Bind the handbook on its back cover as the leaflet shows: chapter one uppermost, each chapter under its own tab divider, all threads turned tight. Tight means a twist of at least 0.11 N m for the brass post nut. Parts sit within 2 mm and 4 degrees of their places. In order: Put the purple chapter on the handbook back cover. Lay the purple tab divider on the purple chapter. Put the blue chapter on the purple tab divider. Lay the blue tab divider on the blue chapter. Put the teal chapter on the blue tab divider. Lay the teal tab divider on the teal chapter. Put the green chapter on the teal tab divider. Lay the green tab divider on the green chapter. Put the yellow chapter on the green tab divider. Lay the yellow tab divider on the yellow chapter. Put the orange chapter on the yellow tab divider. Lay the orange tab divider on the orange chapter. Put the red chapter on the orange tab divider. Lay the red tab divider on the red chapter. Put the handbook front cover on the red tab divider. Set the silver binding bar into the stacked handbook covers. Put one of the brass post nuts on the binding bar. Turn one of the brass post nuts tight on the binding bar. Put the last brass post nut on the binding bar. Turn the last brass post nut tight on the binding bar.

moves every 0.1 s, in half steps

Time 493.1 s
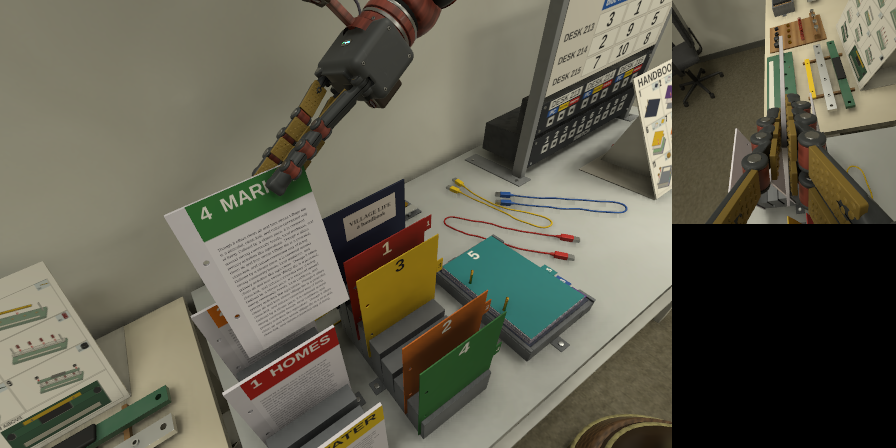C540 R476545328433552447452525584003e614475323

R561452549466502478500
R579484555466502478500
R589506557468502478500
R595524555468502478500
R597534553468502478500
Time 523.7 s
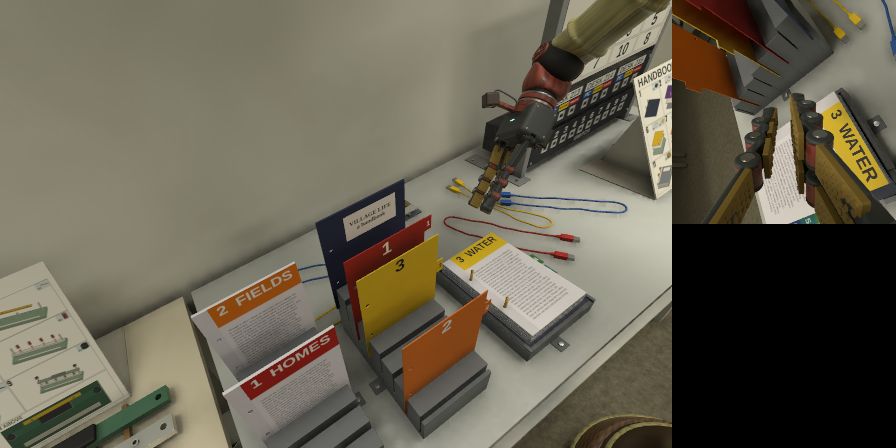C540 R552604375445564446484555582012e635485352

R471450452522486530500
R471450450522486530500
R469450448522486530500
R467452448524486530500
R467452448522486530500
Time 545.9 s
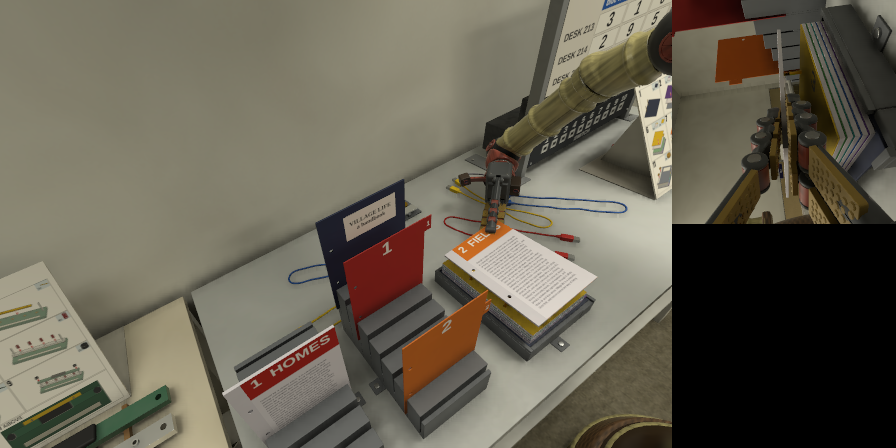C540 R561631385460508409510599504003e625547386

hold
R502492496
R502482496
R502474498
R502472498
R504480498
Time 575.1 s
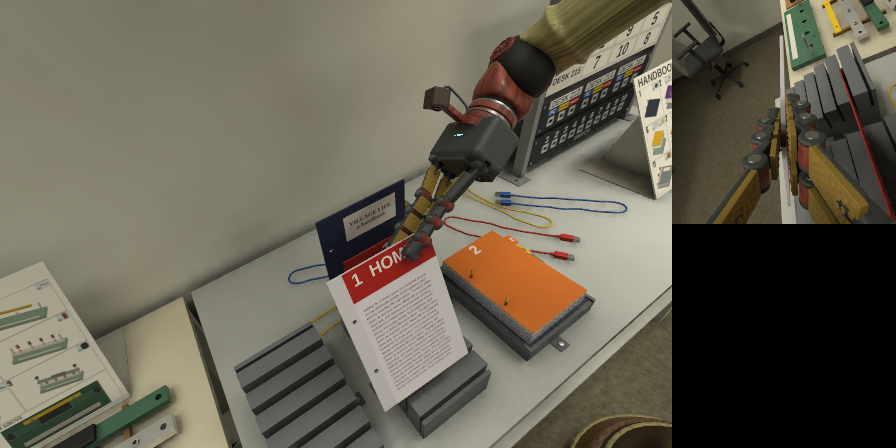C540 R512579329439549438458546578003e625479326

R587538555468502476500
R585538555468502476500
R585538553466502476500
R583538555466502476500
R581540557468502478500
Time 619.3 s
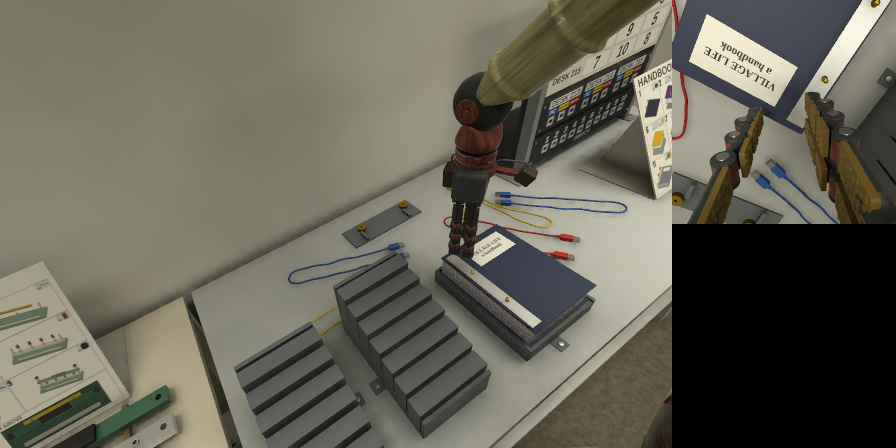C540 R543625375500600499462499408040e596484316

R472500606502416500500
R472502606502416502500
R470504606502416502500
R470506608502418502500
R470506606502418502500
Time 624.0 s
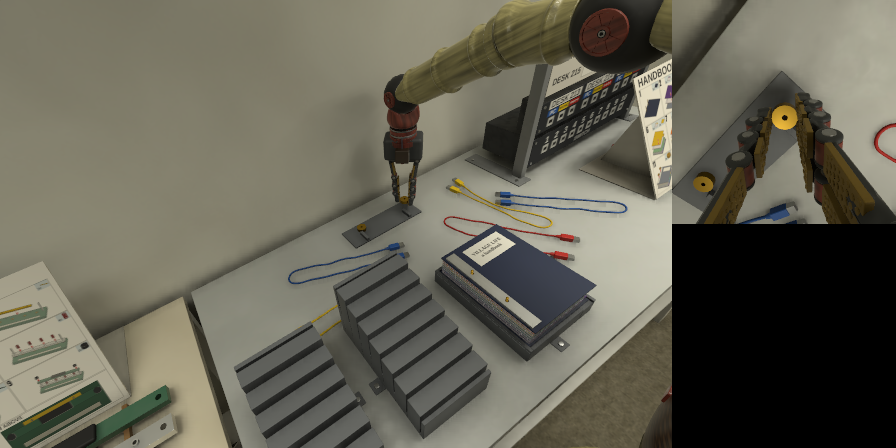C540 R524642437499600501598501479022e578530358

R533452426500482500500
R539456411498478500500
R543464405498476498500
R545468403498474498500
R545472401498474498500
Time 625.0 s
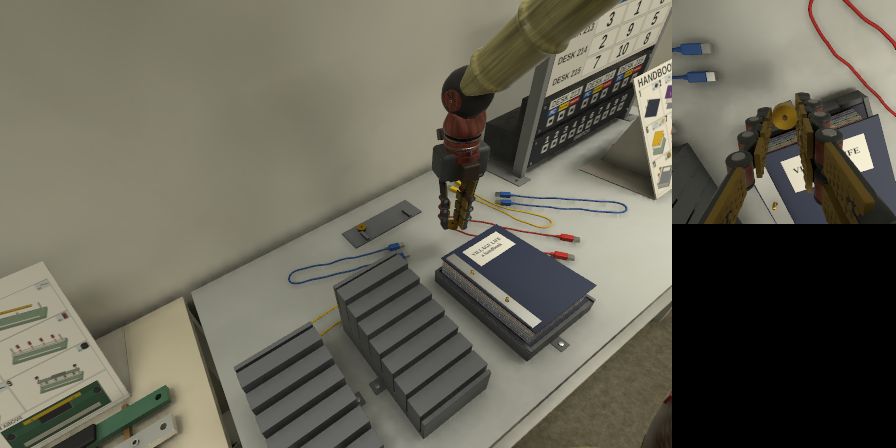C540 R544627389499600501598501522022e593490327

R545478399498474498500
R543478399498476498500
R543480399498476498500
R543480399498474498500
R541482401498474500500
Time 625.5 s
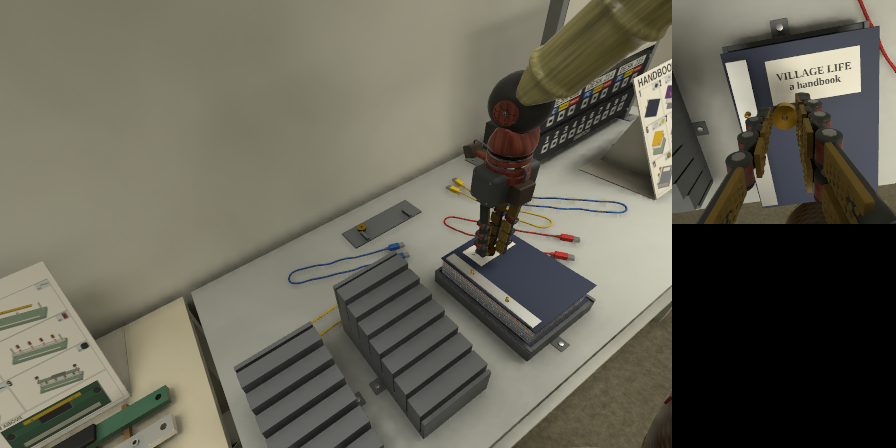C540 R554622364500600501590500543022e602478310

R537484403496476500500
R529490414496480500500
R521492426498484498500
R511498440498486498500
R501502450498488500500
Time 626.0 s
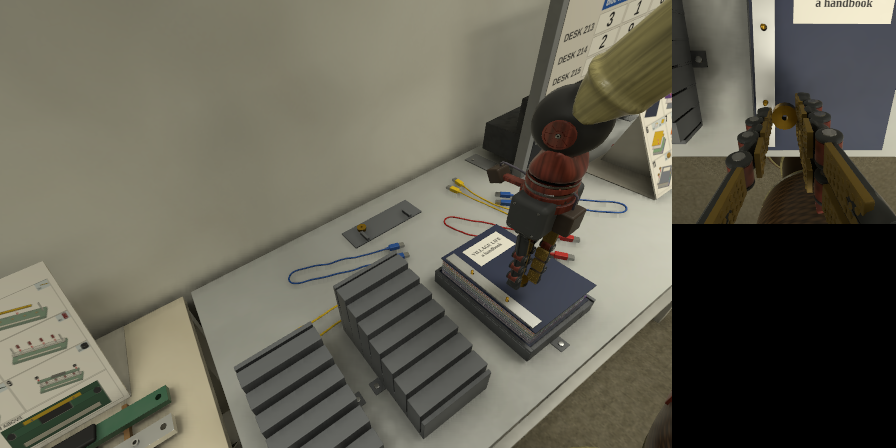C540 R559621344500600500582500557022e609472298

R492506466
R488508480
R490506490
R494502494
hold
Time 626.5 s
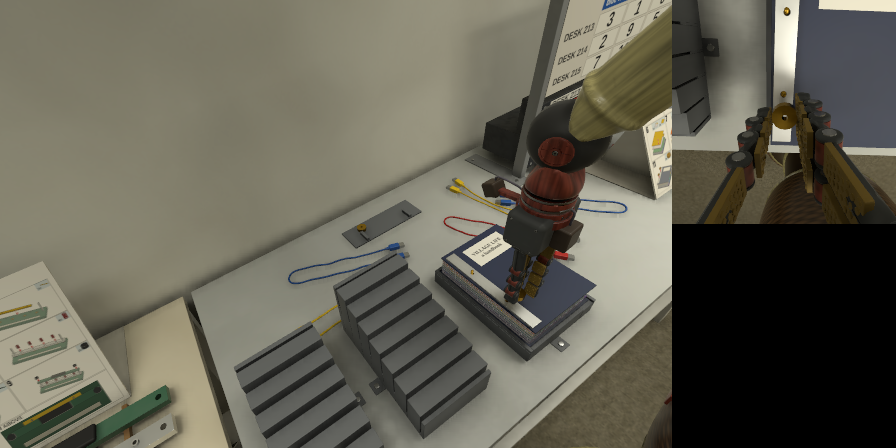C540 R557623340500600500581500558022e608473297

R502496498
hold
hold
hold
R498502506
R494506512
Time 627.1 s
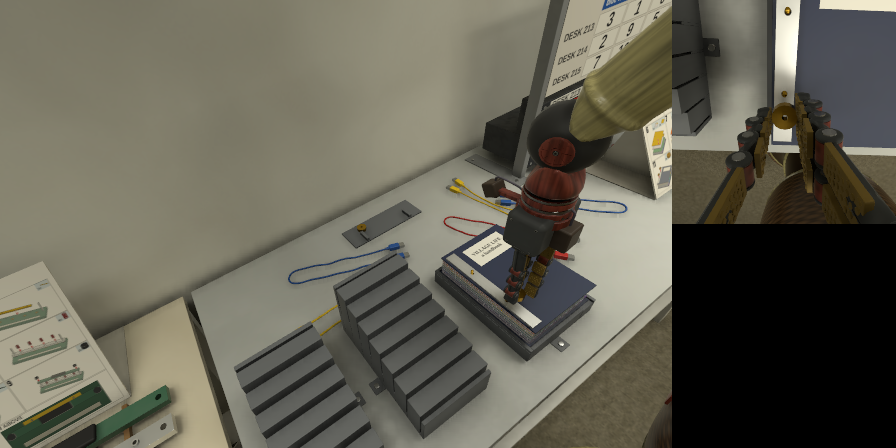C540 R556624340500600500581500558022e607473297

R492510514
R494512512
R496512506
R502514502
R504512498
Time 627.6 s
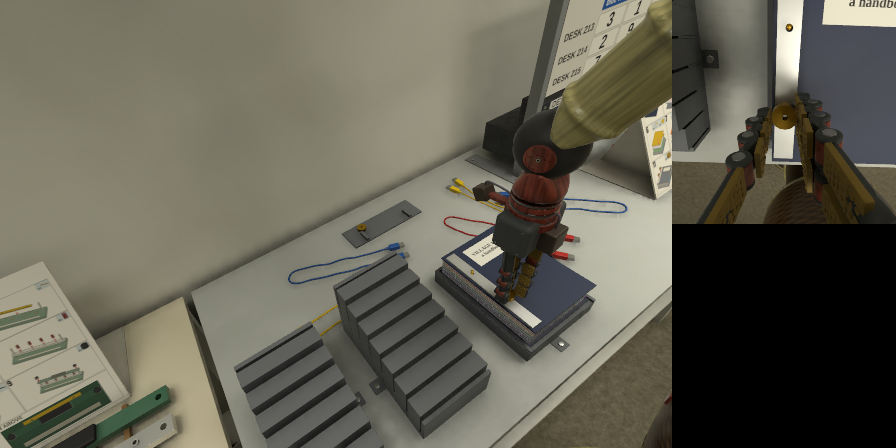C540 R555627343500600499581500558022e604476300

R504510498
R502508500
R502506500
R502504500500500500500
hold
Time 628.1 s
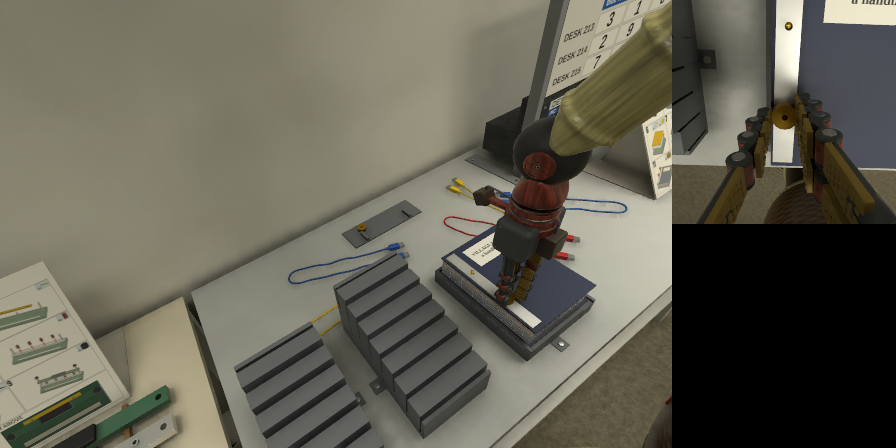C540 R555629343500600500581500558022e603477301

hold
R502504500500550500500
R502504500500600498500
R502504500500626498500
R502504500500628500500
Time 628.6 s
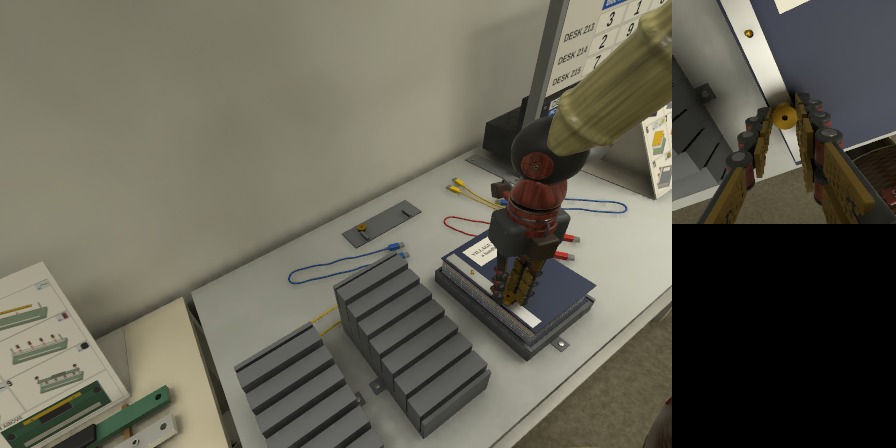C540 R555629343501600499600499508022e602477302

R502504500500628500500
R502504500500628500500
R502504500500630500500
R502504500500630500500
R502504500500630500500
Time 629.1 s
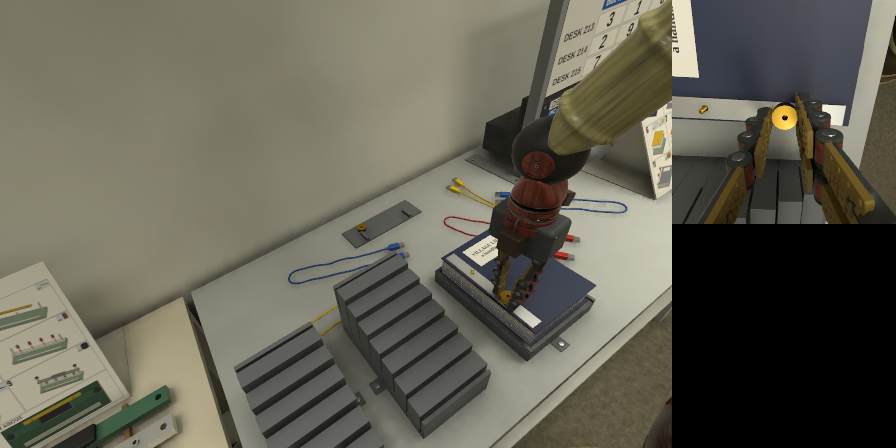C540 R555629343500600499550499413022e602476302

R502504500500628500500
R502504500500628500500
R502504500500630500500
R502504500500630500500
R502504500500630500500
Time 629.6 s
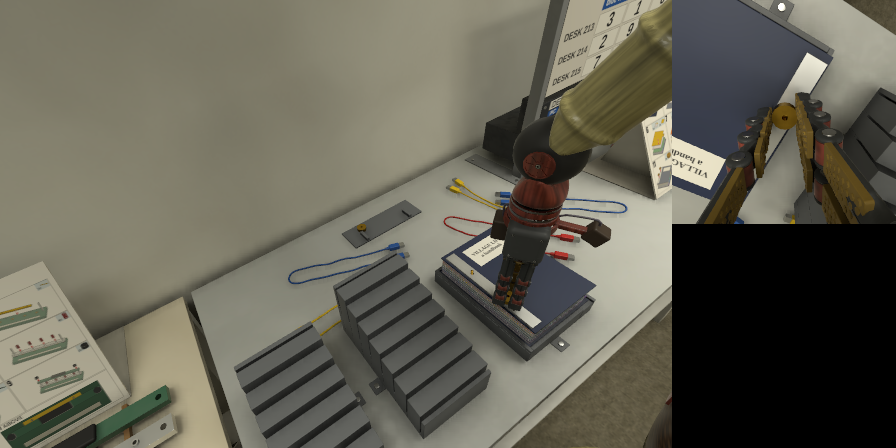C540 R555629343500600499444499417022e602476302

R502504500500628500500
R502504500500628500500
R502504500500630500500
R502504500500630500500
R502504500500628500500
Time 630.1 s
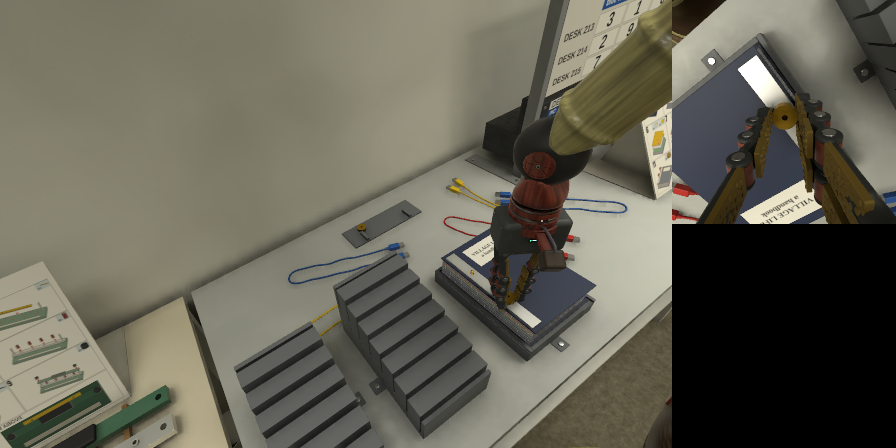C540 R555629343500600499401500515022e601476303

R502504500500628500500
R502502500500630500500
R502502500500630500500
R502500500500630500500
R502498500500628498500
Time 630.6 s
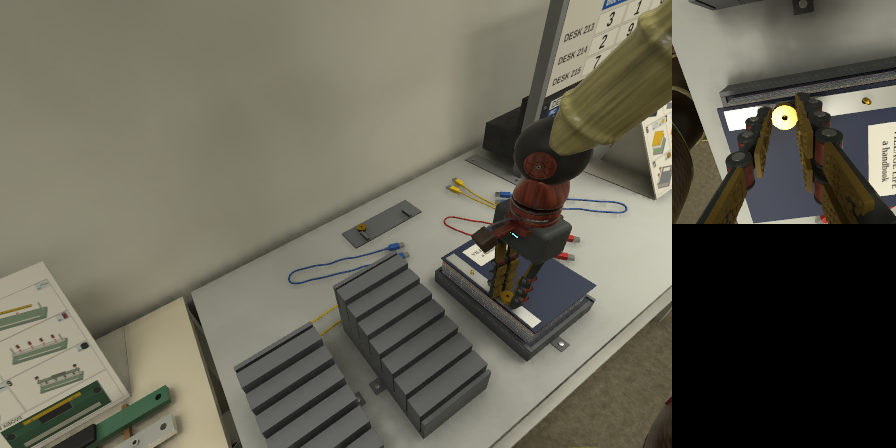C540 R555629342499600499470501596022e601475303

R502496500500628498500
R502494500500620498500
R502494500502580500500
hold
R502494500500506500500
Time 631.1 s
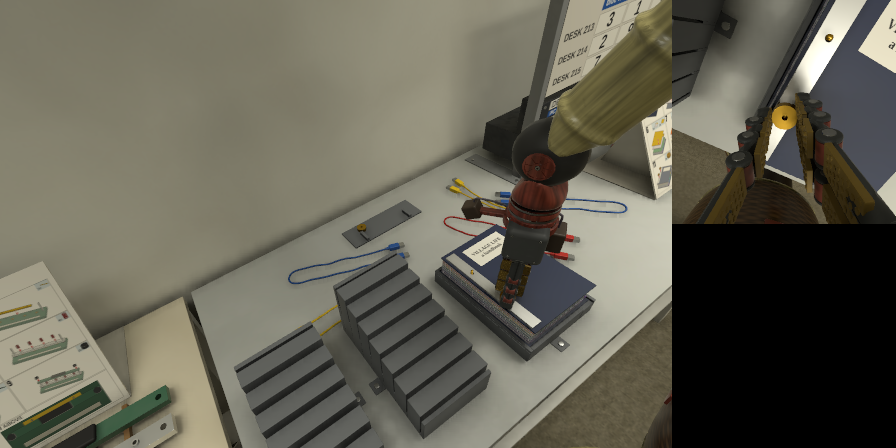C540 R555629343500600500548500588022e601475303

hold
hold
R502494500500500500510
R502494500500500500509
hold
hold
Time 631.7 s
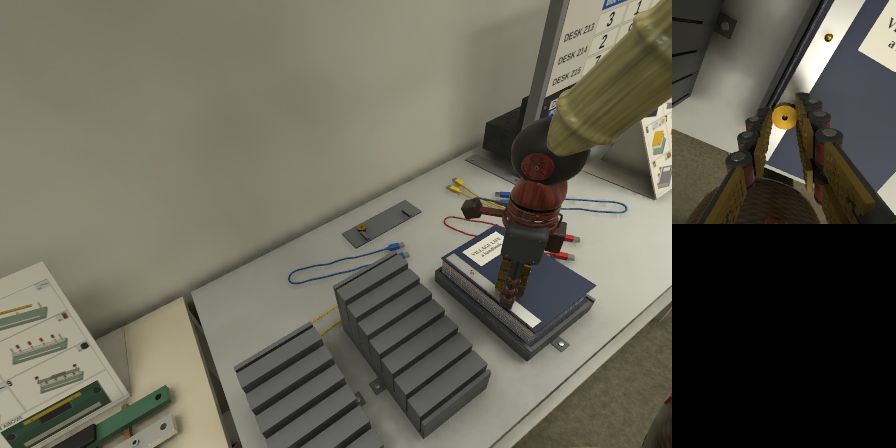C540 R555629343500600499548500588023e601475303

hold
hold
R504498500500472500500
R504498500500424502500
R504498498500388502500
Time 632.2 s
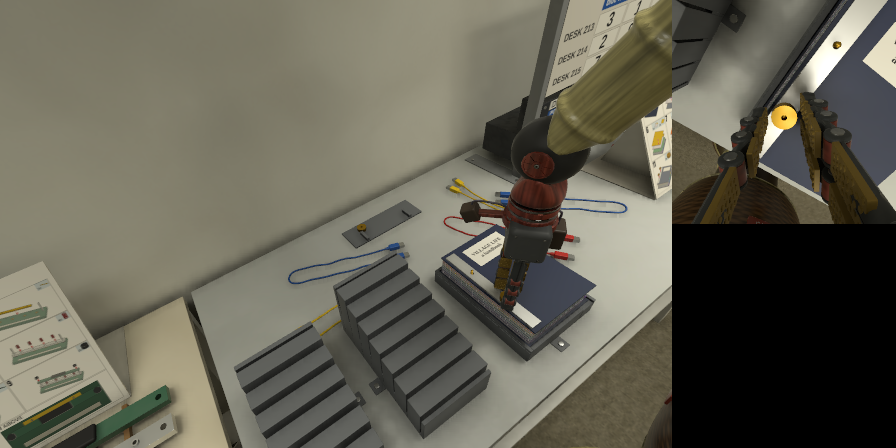C540 R555629343500600499527500596031e601475303

R504500498500376500500
R504500500500372500500
R504500500500372500500
R504498500500372502500
R504498500500372502500
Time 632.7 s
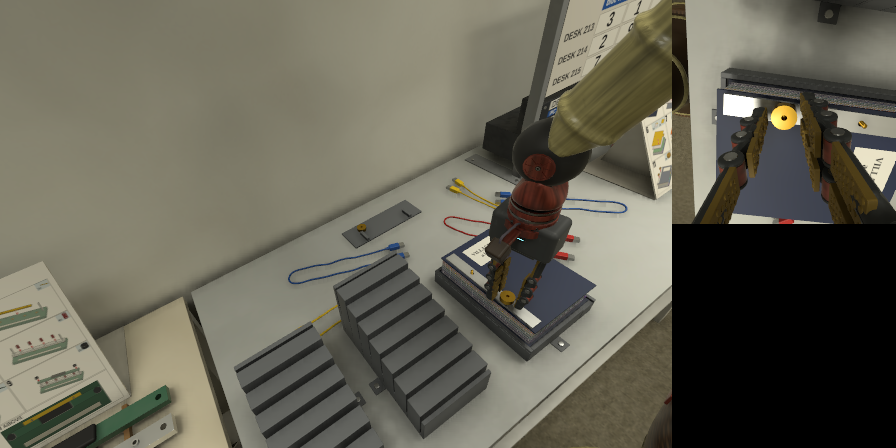C540 R555630343500600500426500567031e601475303

R502496500498374500500
R502496500500374500500
R502498500500372500500
R504498500500372502500
R504496500500372500500e500508502
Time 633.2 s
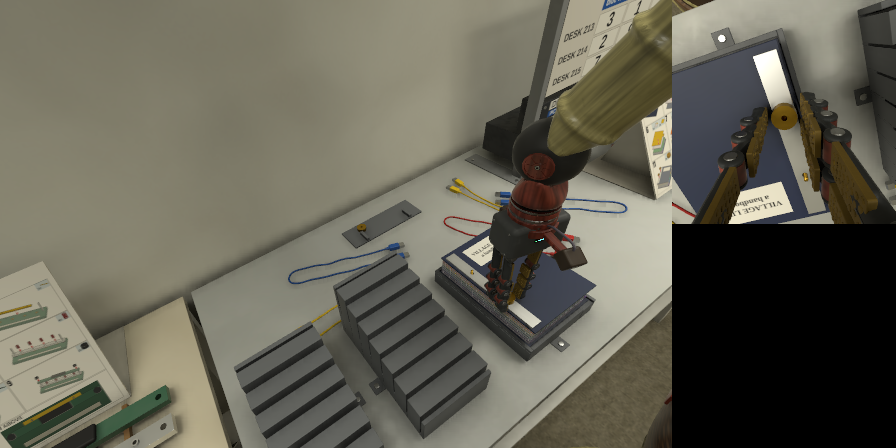C540 R555630343500600499407500462031e601475303

R502496500500372502500
R502496500500372500500
R500496500500374500500
R500498500500372500500
R502498500500372502500
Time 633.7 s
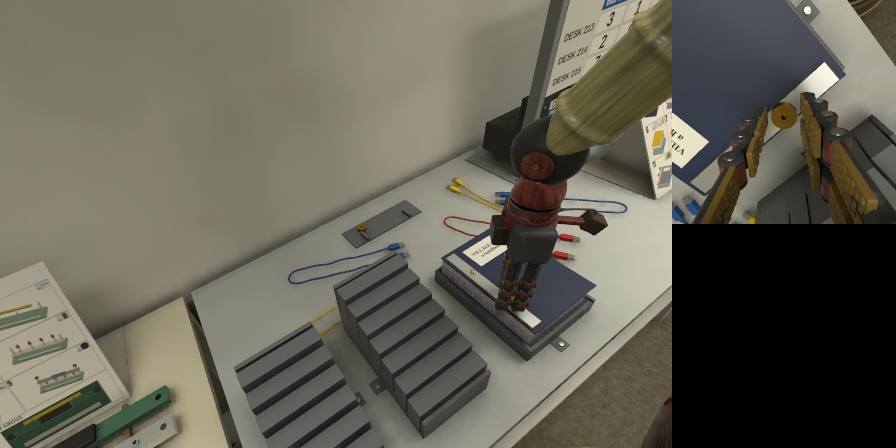C540 R555630343500600499494499400031e601475303

R504496500500372502500
R504496500500374500500
R502498498500374500500
R500498498500372500500
R502498498500372502500
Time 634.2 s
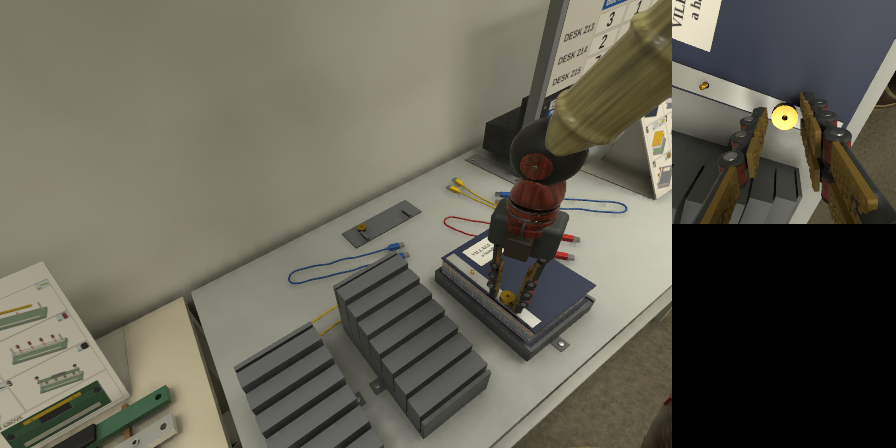C540 R555630343501600499587499451031e600475303

R502496500500372502500
R504496500500374502500
R502496500500372500500
R504498498500400500469
R502498498500446500500
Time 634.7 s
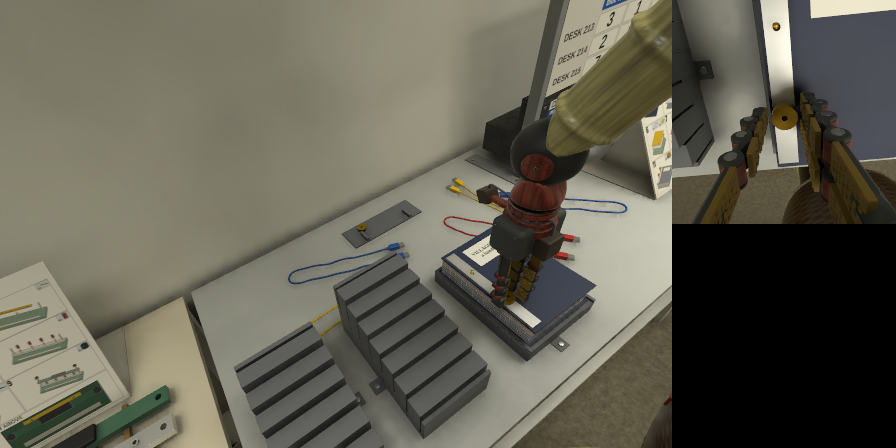C540 R555630343501600500585500552031e600475303

hold
R502496500
hold
hold
hold
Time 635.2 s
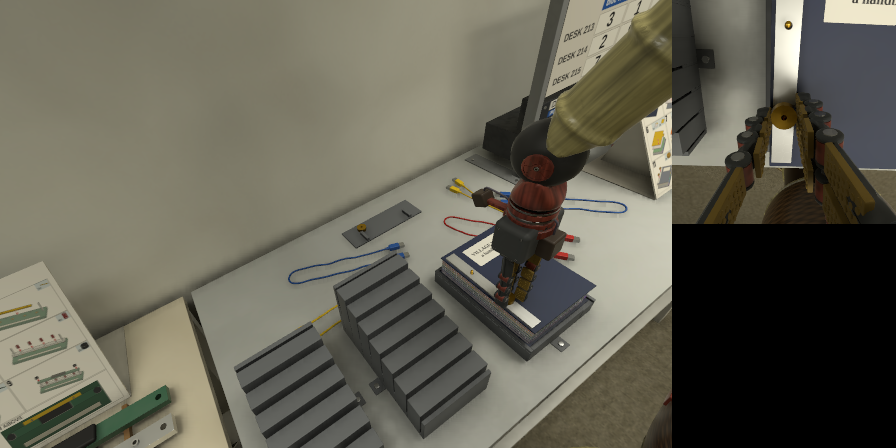C540 R555630343501600500581500558022e600475303

hold
hold
hold
hold
hold
R502496500500550500500
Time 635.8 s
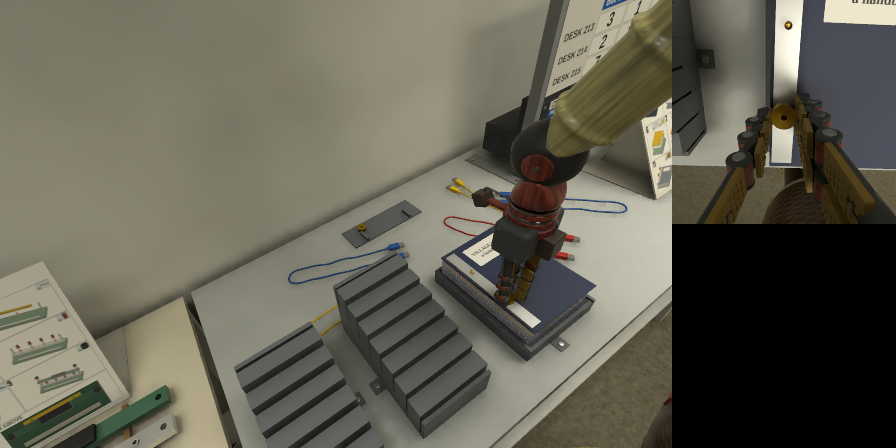C540 R555630343501600500582500557022e600475303

R502498500500600500500
R502498502500626500500
R502500502500626500500
R502500502500628500500
R502502502500628500500
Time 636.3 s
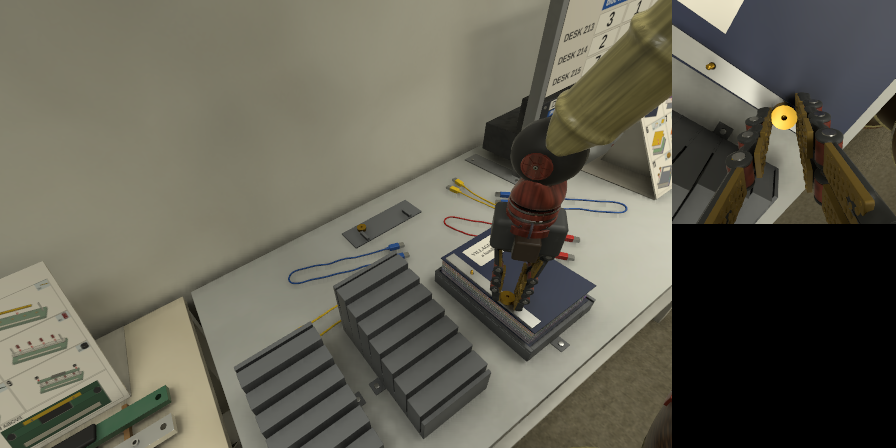C540 R555630343500600499588499453022e600475304

R502502502500626498500
R504502502500626498500
R504502502500628498500
R504502502500628500500
R504502500500626500500
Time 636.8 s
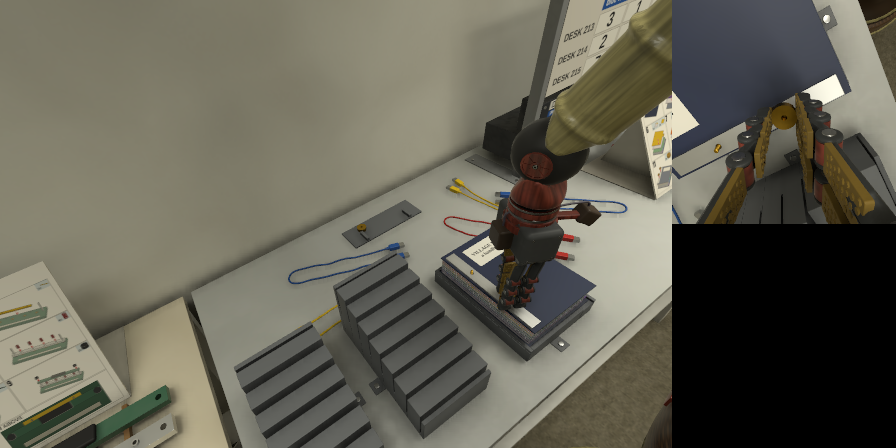C540 R555630343500600499496499400022e600475304

R504502500500626498500
R504502500500628498500
R504502500500628498500
R504500500502628500500
R504500500502626500500
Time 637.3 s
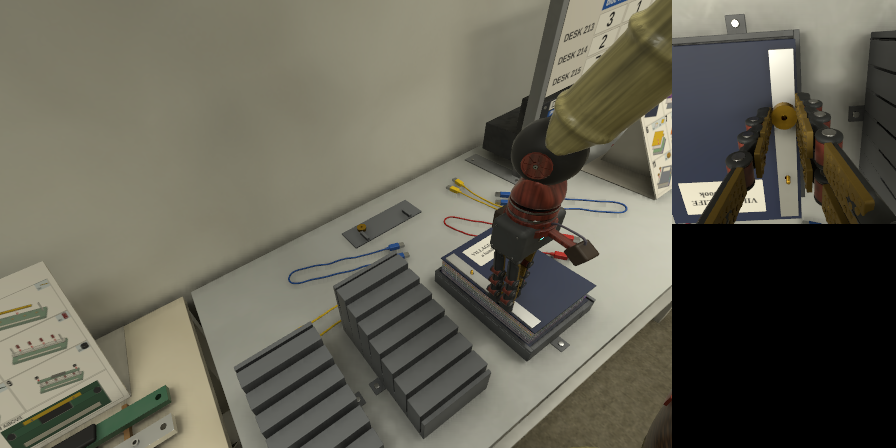C540 R555630343500600499408499460022e600474304

R504500498502626500500
R504500498500626500500
R504500498500628498500
R504500498500628498500
R504500498500628498500
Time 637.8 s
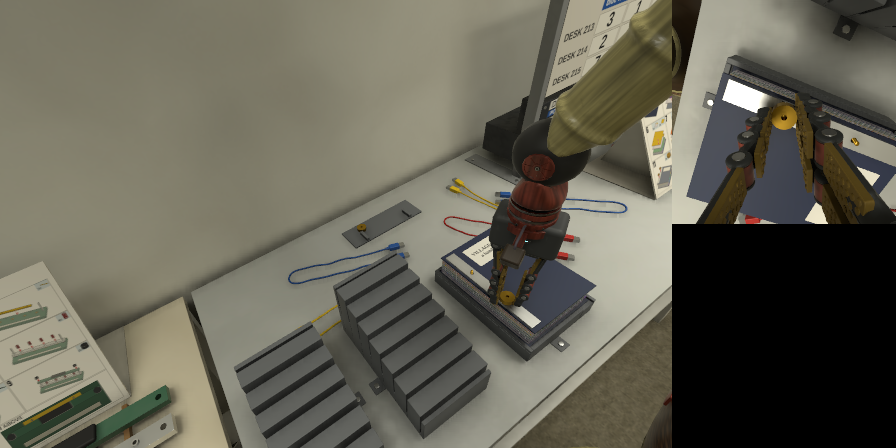C540 R555630343500600500424500565022e600474304

R502500498500626500500
R502500498500626500500
R502500498500628500500
R502500500500628500500
R502500500500620498510
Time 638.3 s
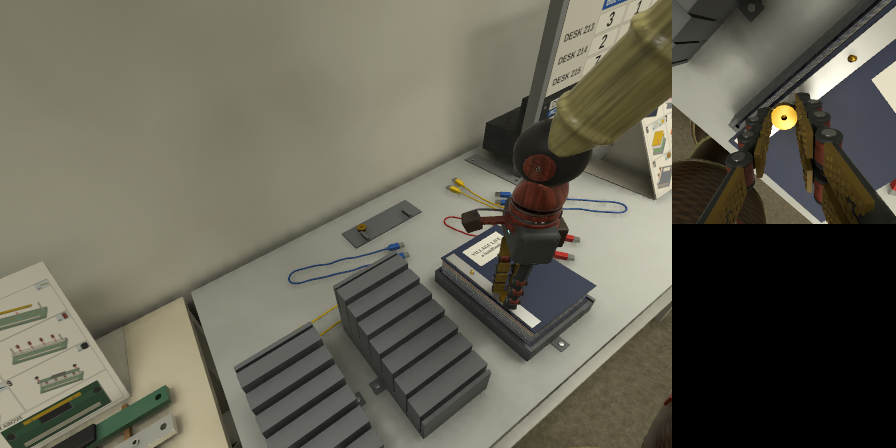C540 R555630343500600500525500597022e599474304

R502500500500578500509
R502500500500532500500
hold
hold
hold
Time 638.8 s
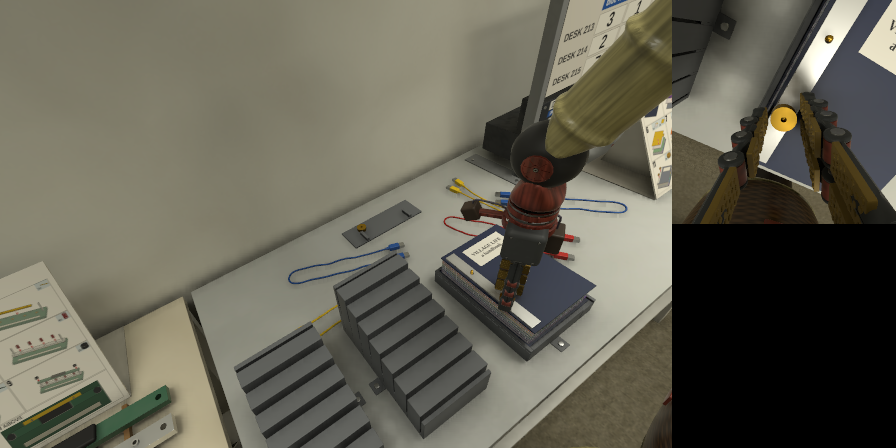C540 R555630343500600500547500588031e599474305

hold
hold
hold
R502496500500450500500
R502496500500400500500
R504496498500374502500
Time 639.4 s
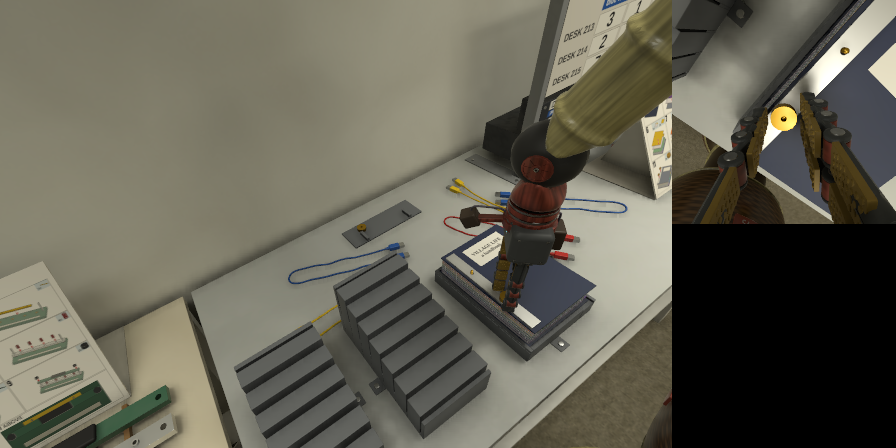C540 R555630343500600500516500599031e599474305

R504496498500374502500
R504494500500372500500
R504494500500372500500
R502496500500372500500
R504496500498374502500
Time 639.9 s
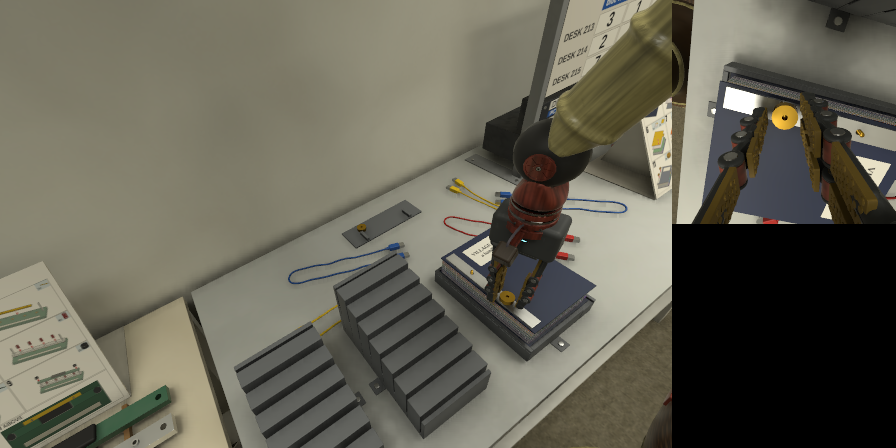C540 R555630343500600500418500558031e599473304

R502496500498372500500
R504498500500372500500
R502498500500372502500
R504498500500374502500
R502496502500374502500
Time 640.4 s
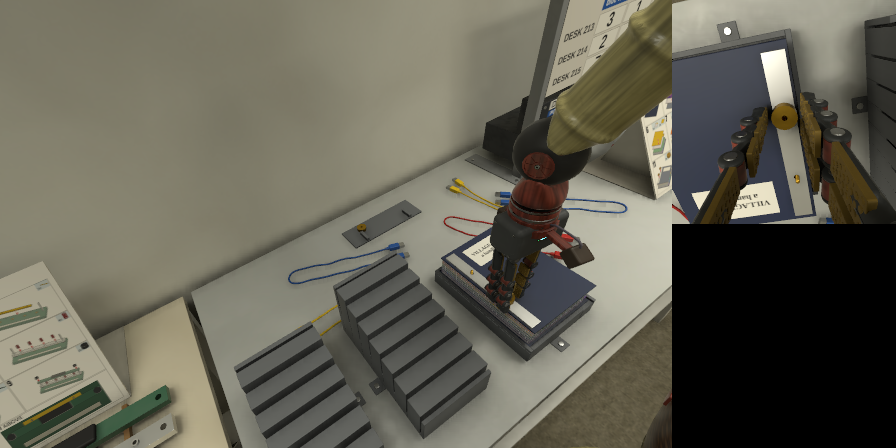C540 R555630343500600499413499452031e599473305

R502496500500372500500
R502496500500372500500
R502498500500372500500
R502498500500374502500
R502496500500374502500
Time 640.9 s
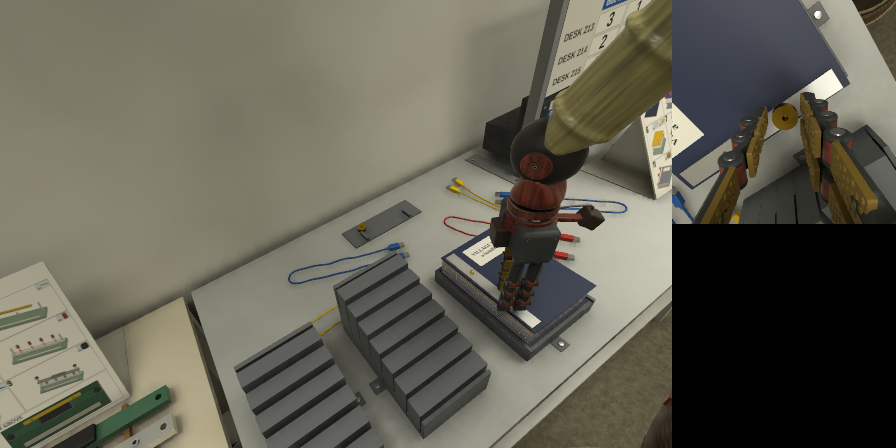C540 R555630343500600499505499400031e599474305

R502496498500372502500
R502496498500372500500
R502498498500372500500
R502498500500374502500
R502498500500374502500
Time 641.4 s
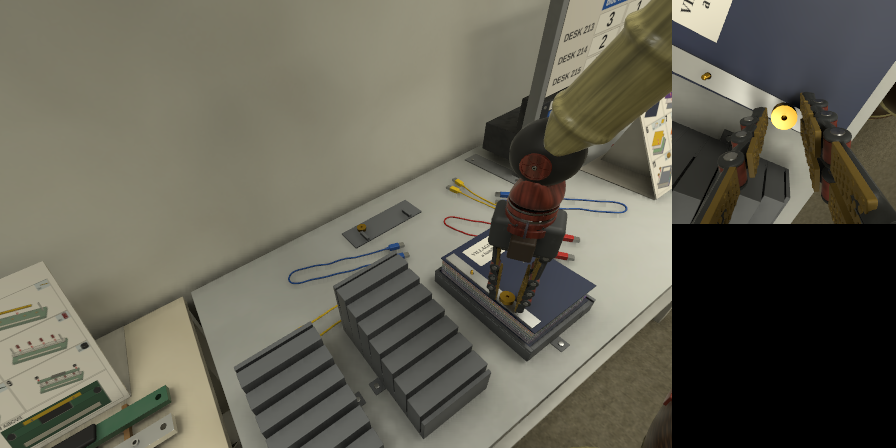C540 R555630343501600499592499461031e599474305

R504496500500372502500
R502496498500372502500
R502496498500382502469
R502498498500422500500
hold
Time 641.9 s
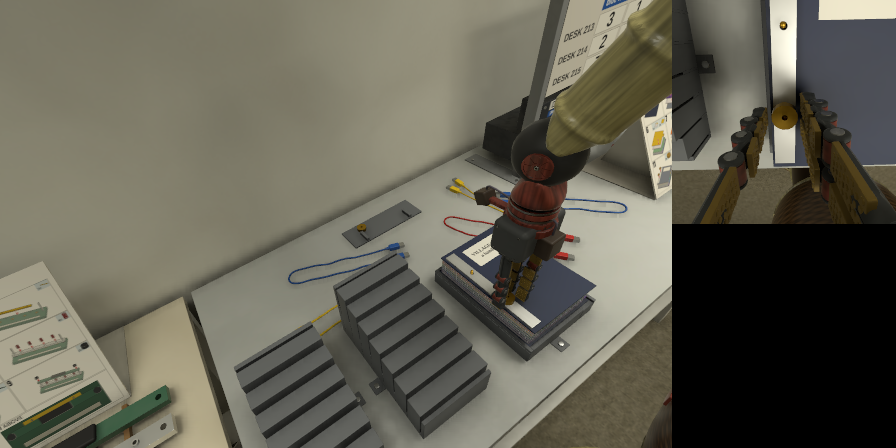C540 R555630343500600499583500556031e599473305

hold
hold
R504496500
hold
hold
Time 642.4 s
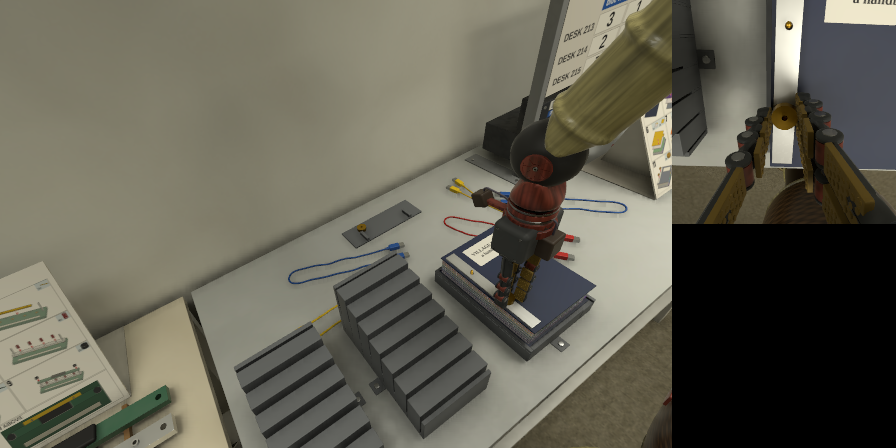C540 R555630343501600499581500558022e599473305

hold
hold
R504496500500550500500
R504498500500598500500
R504498500500624500500
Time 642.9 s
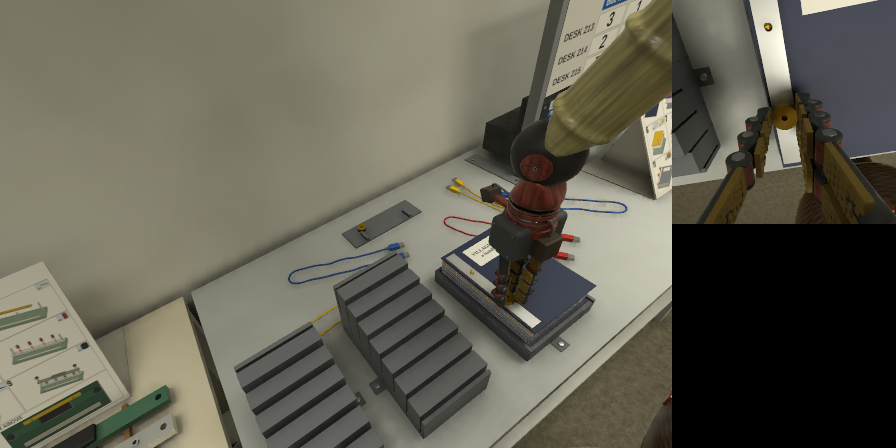C540 R555630343500600499596500529022e599473305

R504500500500628498500
R504500500500628498500
R504502500500628498500
R504502500500628498500
R504502500500628498500
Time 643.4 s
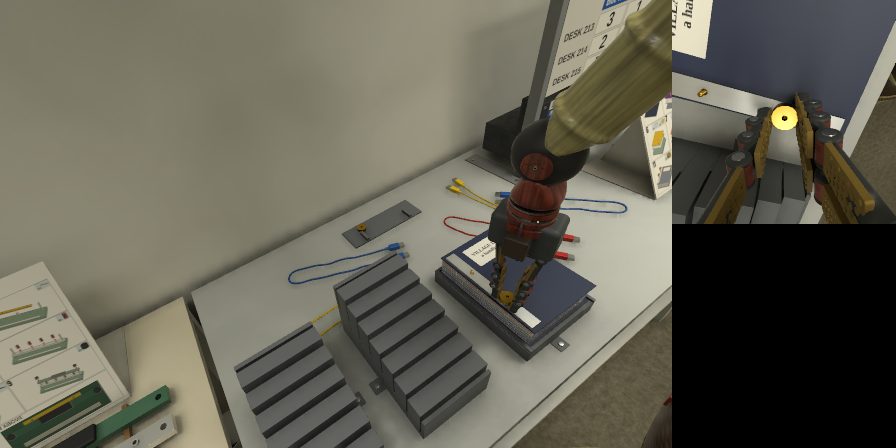C540 R555630343500600499568499426022e599473305

R504500500500628498500
R504500500500628498500
R504500500500626498500
R504500500500626500500
R504500500500628500500
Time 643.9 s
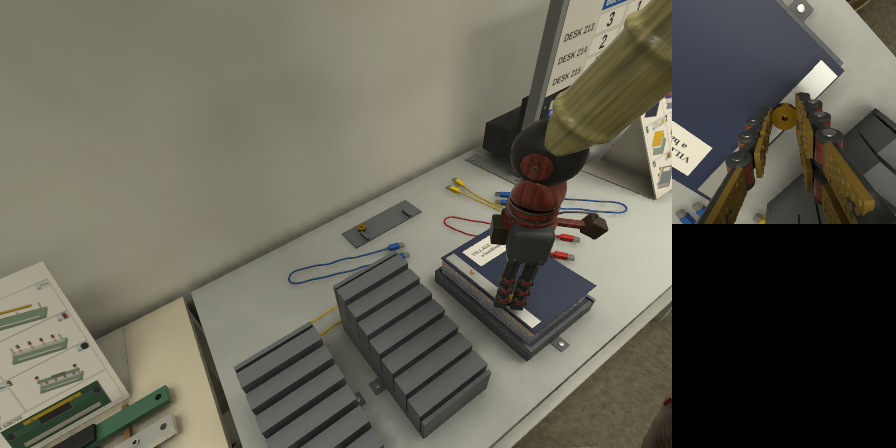C540 R555630343500600499464499407022e599473305

R504500500500628500500
R504500500500628498500
R504500500500628500500
R504500500500628500500
R502500500500628500500
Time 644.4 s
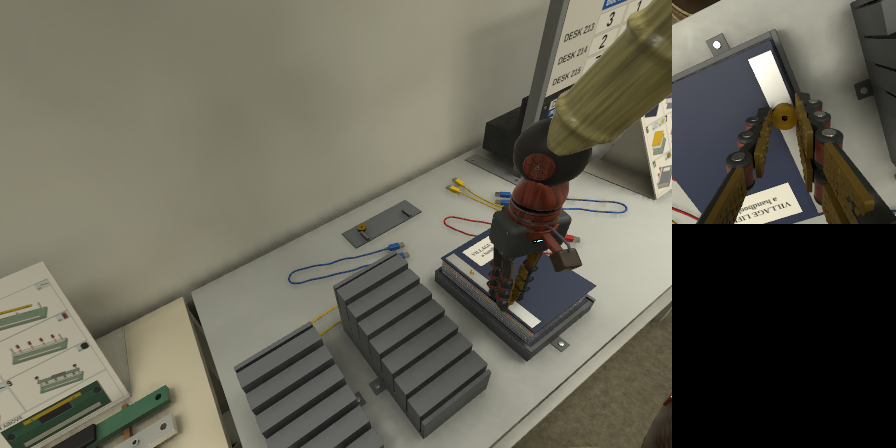C540 R555630343499600499402499481022e599473306

R502500500500628498500
R502500500500628498500
R502500500500626498500
R502500500500626498500
R502500500502628498500
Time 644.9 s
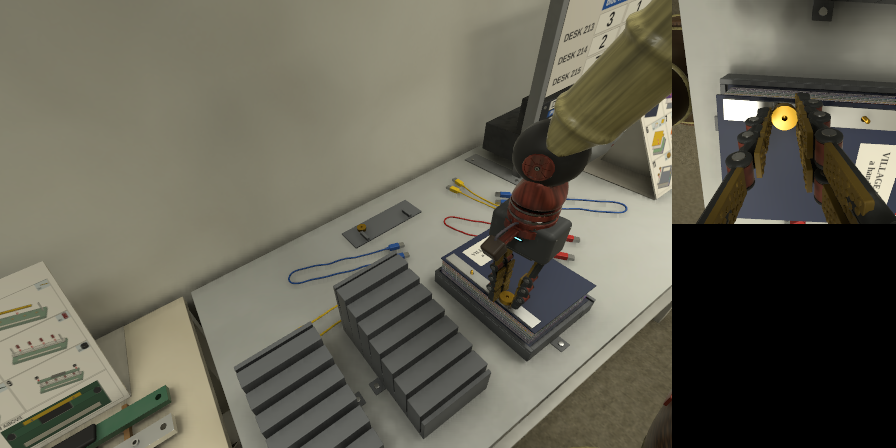C540 R555630343500600499449501586022e598473306

R502500500502628498500
R502500500500628500500
R502500500500620500510
R502500500500578500509
R504500500500532500500
